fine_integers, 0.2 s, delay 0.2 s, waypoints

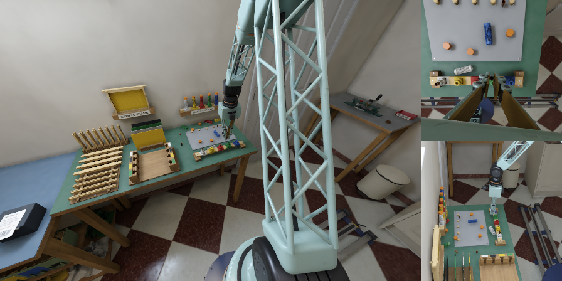R 721 -202 96, 2 -1 -100, -14 -99 0, 11. Camera 58 179 710, 70 -28 -66, -37 -93 0
72091,-20170,9645,31298,-2160,309,1055

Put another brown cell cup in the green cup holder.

69290,-20668,9144,31280,-2595,22,1
